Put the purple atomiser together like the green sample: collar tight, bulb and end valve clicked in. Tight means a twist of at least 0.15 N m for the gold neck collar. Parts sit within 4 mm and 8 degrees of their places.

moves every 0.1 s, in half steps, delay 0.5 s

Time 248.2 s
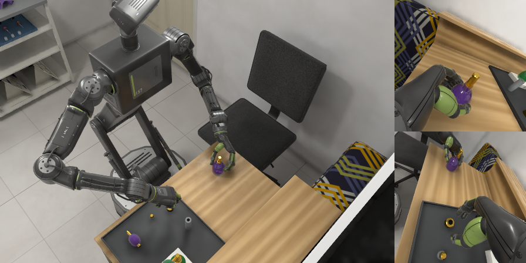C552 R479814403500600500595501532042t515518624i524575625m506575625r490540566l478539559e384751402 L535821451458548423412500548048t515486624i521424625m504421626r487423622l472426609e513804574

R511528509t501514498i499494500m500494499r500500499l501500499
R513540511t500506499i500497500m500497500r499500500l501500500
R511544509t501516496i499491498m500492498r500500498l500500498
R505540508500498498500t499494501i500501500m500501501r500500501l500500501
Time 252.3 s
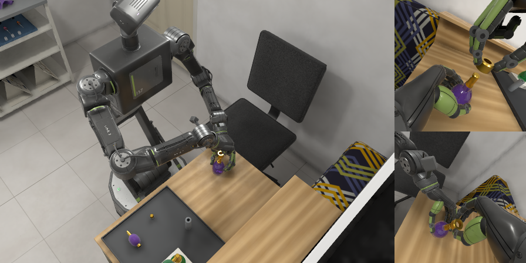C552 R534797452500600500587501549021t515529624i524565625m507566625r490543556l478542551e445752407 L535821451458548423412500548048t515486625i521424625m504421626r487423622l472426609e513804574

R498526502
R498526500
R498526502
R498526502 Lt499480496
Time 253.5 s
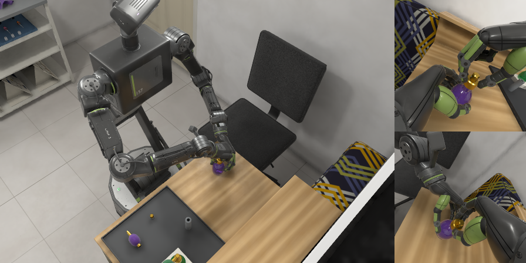C552 R534810453502600505588496548022t516528624i523565625m506565626r490543556l478542551e443761409 L535821451458548423412500548048t515486624i521424625m504421626r487423622l472426609e513804574

R498500500500608498500t501512497i499495499m500492497
R498500500500612498500
R498498502498612498500e569530580
R496498502498610498500
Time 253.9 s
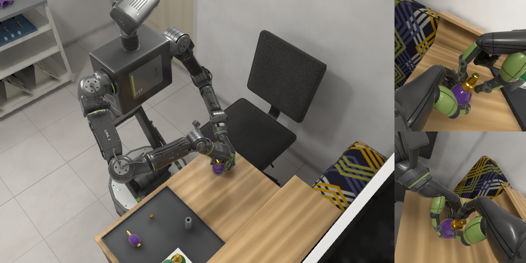C552 R533811453503600504600497504021t515529624i523565625m506565625r490543556l478542551e442767412 L535821451458548423412500548048t515486624i521425625m504421626r487423622l472426609e513804574

R496498502498598500500m499493498e565502575
R496498504498582500500e568450538
R498498502498578500500t500511497
R498496498500588500500t500510497
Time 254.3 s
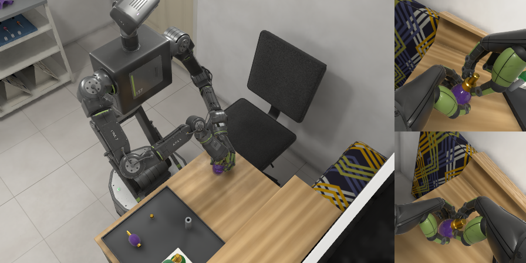C552 R534811453506600502572497431022t515528624i523565625m507565625r490543556l478542551e454776426 L535821451458548423413500548048t515486624i521425625m504421626r487423622l472426609e513804574

R498494498500594498500t500509498i500496499 Lt501477496i499509498m500509498
R498494500500566498500m500494498e539442537
R496494500
R494496499500504500500
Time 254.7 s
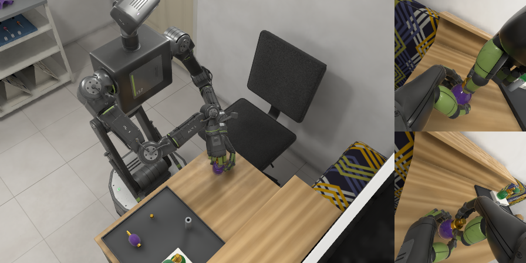C552 R534811454505600498512497401022t515529624i523566625m506565626r490543556l478542551e469766436 L535821452458548423413500548048t515486624i521425625m504422626r487423622l472426609e513804574

R496496498t500509498i499497499m500495498
Ri499498499
Rt500507498m500496498
R496496500500496500500t500503500i500499500m500499500
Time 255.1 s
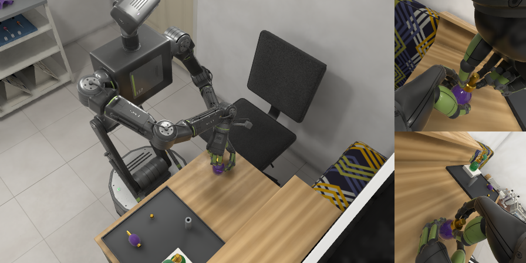C552 R534812454503600495459497409022t515528624i524565625m506565626r490543556l478542551e478753442 L535821452457547423413500548048t515486624i521425625m504422625r487423622l472426609e513804574

R496496500500488500500t500499500i501501500m500501500
R498496498500454500500t500497500i500503500m500503500
R498498498500416502500t500495500i500505500m500505500
R496500498500398502500t500495500m500506500r500500503l500500502e451506426
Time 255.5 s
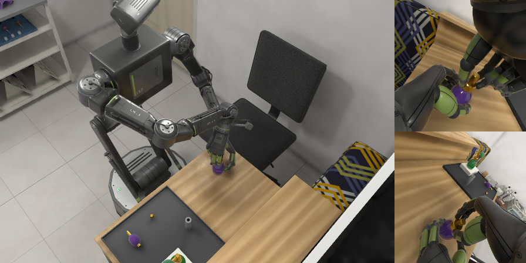C552 R534811453503600495459497409022t515528624i523565625m506565626r490543556l478542551e478753442 L535821451458548423412500548048t515486624i521425625m504422625r487423622l472426609e513804574

R496500496500394502500t500497500r500498506l501498505
R498500496500394500500t500499500r500499504l500499503
R498498498500394500500r500498505l501498505
R498498500500392502500r500499504e432468430
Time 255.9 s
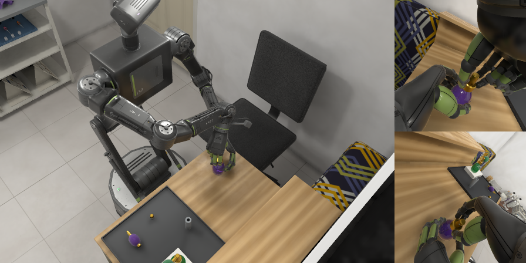C552 R534811453504600496483497402027t515525625i524568625m506567626r490543556l478542551e474751434 L535821452458548423412500548048t515486624i521425625m504422625r487423622l472426609e513804574

R500498498500392502500r500498503
R500498498500396502500r500500502l500500502e444460453
R498498498502402502500r500500502
R500496498502420500500e478454482
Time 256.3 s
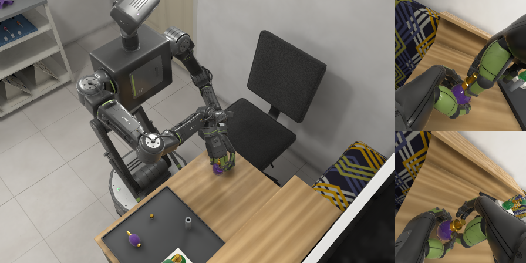C552 R533811453505600499559496419035t515521625i524571625m506572626r490542561l478540555e461749418 L535821452458548423412500548048t515486624i521425625m504422625r487423622l472426609e513804574

R502496498502440500500
R502496498502452500500
R500498498502456500500
R500498498500456500500
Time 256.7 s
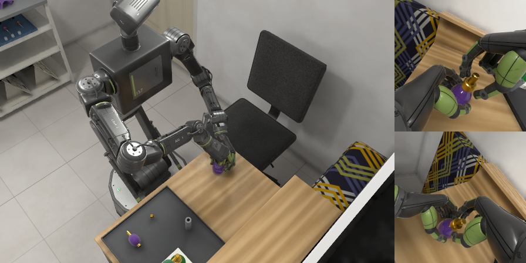C552 R533811453503600502599497486035t515521625i524571625m506572626r490540565l479539559e450740407 L535821451458548423412500548048t515486624i521425625m504422625r487423622l472426609e513804574

R500496500500454500500e496530498
R498498502500452502500e492566499
R496500502500450502500e494578505
R496498502500448500500e503572514
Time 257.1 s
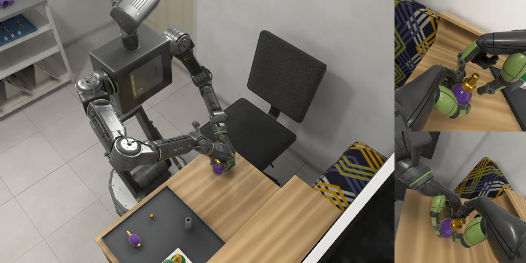C552 R533811453502600504595497531035t515521625i524571625m506572626r490540566l478539559e450732407 L535821452458548423412500548048t515486624i521425625m504422625r487423622l472426609e513804574

R498498502500434500500e523572530
R500498502500414500500
R498500502500402502500
R498496504500398502500
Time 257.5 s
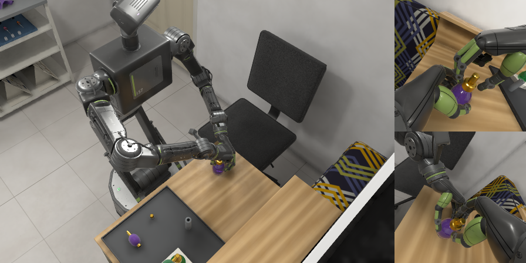C552 R534811453500600504579497561035t515521625i524571625m506572626r490540566l478539559e449743407 L535821452458548423412500548048t515486624i521425625m504422625r487423622l472426609e513804574

R498494504500410500500
R498494502498436500500
R498496498496456500500
R498496498498464500500 Lt499477496m501510498r501504499
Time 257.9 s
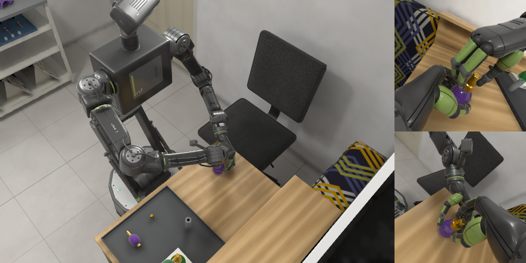C552 R534811453498600504536497593035t515521625i524571625m506572626r490540566l478539559e459753417 L535821451458548423412500548048t515486624i521425625m504422625r487423622l472426609e513804574

R498496498498466500500
R498498500498466500500
R496496502498470500500
R494494503498484500500e525490558
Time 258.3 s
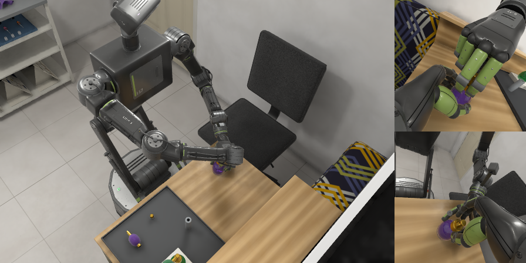C552 R534811453496600503479496598035t515521625i524571625m506572626r490540566l478539559e473751432 L535821452458548423412500548048t515486624i521425625m504422625r487423622l472426609e513804574

hold
hold
hold
hold
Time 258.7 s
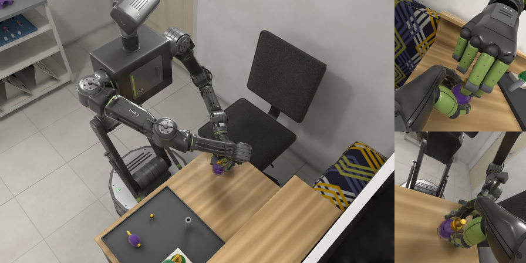C552 R534811453496600502454496589035t515521625i524571625m506572626r490540566l478539559e481749448 L535821451458548423412500548048t515486624i521425625m504422625r488423622l472426609e513804574

Rt500503500i500499501m500497500
Rt500506500i500496501m500494500
Ri500495500
Rt500503499i500497499m500498499
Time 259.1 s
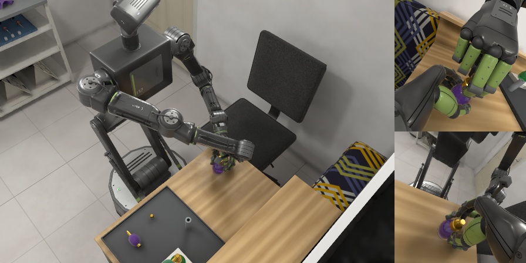C552 R534811453496600501451497587035t515521625i524571625m506572626r490540566l478539559e482748451 L535821451458548423412500548048t515486624i521425625m504422625r488423622l472426609e513804574

Rt500510498i499493498m500495498r500500499l501500499
Rt501517495i499490498m500491497r500500497l501500497
Rt502525491i498486496m500487495
R496498500500510500500t503526491i498486496r500500497e487504463
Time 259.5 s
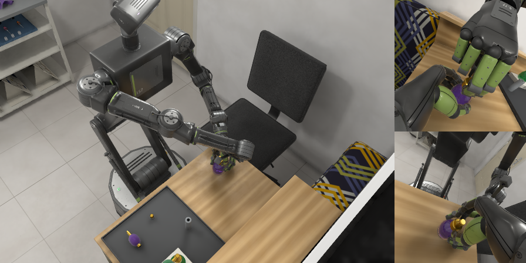C552 R534811453496600501451497587026t515526625i524568626m506567626r490540566l478539559e482748451 L535821452458548423412500548048t515486624i521425625m504422625r488423622l472426609e513804574

R496500500500524500500t502522493i498488497m500489496r500500497l501500498
R494500499500532500500t501519494i498490497m499491496l501500498
R494498499502534498500t501516495i499492497m499493497r500500497l500500498
R496500500502534498500t502512497i499494498m500495498l500500498
R498500500500536498500t502508498i499496499m500496499r500501497l500500498
